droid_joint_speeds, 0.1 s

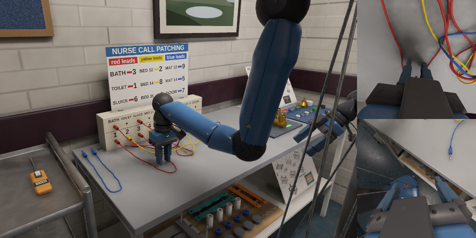R joints -24 -17 128 40 -94 -62, 285 35 881, -6 68 -73, 100 9 0, 94. L joints 62 1 108 1 -107 -16, 249 536 801, 2 2 -100, 72 -70 0, 27. Torso joints 656. Base. Camera -560 358 1269, 93 14 -35, 15 -99 0

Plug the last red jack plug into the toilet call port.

[-0.01, 0.01, -0.01, -0.01, 0.00, 0.01, 0.00, 0.01, -0.01, -0.09, 0.00, 0.09, -0.01, 0.72, 0.000, 0.000, 0.000, 0.00]
